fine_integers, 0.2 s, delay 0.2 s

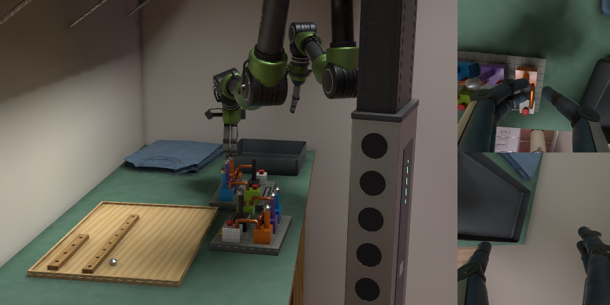R 319 -512 1095, 48 -57 -67, 43 -51 74, 126, tips 0 -75 146, 12 74 147, -12 74 147. L 398 -216 945, 0 0 -100, 25 -97 0, 20, tips 0 21 145, 12 -16 144, -12 -16 144. Base. Camera -454 1718 1481, 39 -88 -25, -91 -41 0
31861,-51180,109453,21900,7980,3599,12610,0,-7489,14557,1151,7372,14670,-1152,7372,14670,39785,-21649,94471,-31155,-4013,19,1991,0,2086,14507,1151,-1605,14446,-1151,-1624,14446,0,0,0

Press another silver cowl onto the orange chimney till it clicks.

31931,-51214,109454,21890,7986,3580,12610,0,-7483,14560,1152,7360,14675,-1151,7360,14675,39658,-21570,94238,-31143,-4009,89,2975,0,2037,14500,1152,-2630,14909,-1151,-2597,14908,-2,1,0
